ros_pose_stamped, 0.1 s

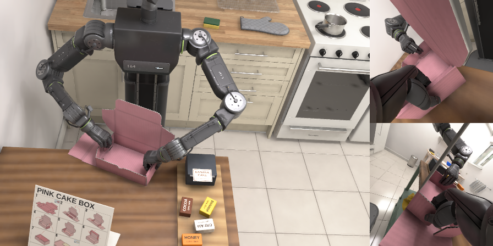R 341 -153 858, -2 19 -98, 43 89 16, 0, tips 13 33 104, 21 44 104, 5 42 105, -9 36 47, -18 35 43. L 445 47 860, 0 1 -100, 39 92 1, 8, tips 12 -22 105, 17 -42 105, 3 -43 104, -11 -42 103, -24 -42 92. Base. Camera 1424 28 2148, -69 9 -72, 2 99 10
right_pose: {position: {x: 0.3409, y: -0.1533, z: 0.8581}, orientation: {x: -0.221, y: -0.971, z: -0.091, w: 0.033}}
right_gripper: {position: 0.0000}
right_thumb: {thumb_x: 0.0129, thumb_y: 0.0330, thumb_z: 0.1039}
right_index: {index_x: 0.0206, index_y: 0.0438, index_z: 0.1044}
right_middle: {middle_x: 0.0055, middle_y: 0.0418, middle_z: 0.1050}
right_ring: {ring_x: -0.0087, ring_y: 0.0360, ring_z: 0.0472}
right_little: {little_x: -0.0182, little_y: 0.0347, little_z: 0.0428}
left_pose: {position: {x: 0.4448, y: 0.0465, z: 0.8597}, orientation: {x: -0.201, y: -0.980, z: -0.003, w: 0.002}}
left_gripper: {position: 0.0083}
left_thumb: {thumb_x: 0.0123, thumb_y: -0.0215, thumb_z: 0.1046}
left_index: {index_x: 0.0171, index_y: -0.0422, index_z: 0.1055}
left_middle: {middle_x: 0.0033, middle_y: -0.0426, middle_z: 0.1035}
left_ring: {ring_x: -0.0112, ring_y: -0.0421, ring_z: 0.1028}
left_little: {little_x: -0.0235, little_y: -0.0416, little_z: 0.0919}
base: {forward: 0.0000, left: 0.0000, turn_left: 0.000}

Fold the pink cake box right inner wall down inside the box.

right_pose: {position: {x: 0.3408, y: -0.1534, z: 0.8582}, orientation: {x: -0.220, y: -0.971, z: -0.092, w: 0.032}}
right_thumb: {thumb_x: 0.0139, thumb_y: 0.0590, thumb_z: 0.0909}
right_index: {index_x: 0.0175, index_y: 0.0337, index_z: 0.0995}
right_middle: {middle_x: 0.0031, middle_y: 0.0258, middle_z: 0.0940}
right_ring: {ring_x: -0.0090, ring_y: 0.0354, ring_z: 0.0470}
right_little: {little_x: -0.0179, little_y: 0.0347, little_z: 0.0427}
left_pose: {position: {x: 0.4447, y: 0.0465, z: 0.8596}, orientation: {x: -0.200, y: -0.980, z: -0.003, w: 0.002}}
left_gripper: {position: 0.0166}
left_thumb: {thumb_x: 0.0122, thumb_y: -0.0176, thumb_z: 0.1046}
left_index: {index_x: 0.0171, index_y: -0.0492, index_z: 0.1055}
left_middle: {middle_x: 0.0033, middle_y: -0.0507, middle_z: 0.1045}
left_ring: {ring_x: -0.0102, ring_y: -0.0491, ring_z: 0.1028}
left_little: {little_x: -0.0235, little_y: -0.0486, little_z: 0.0919}
base: {forward: 0.0001, left: -0.0001, turn_left: 0.000}
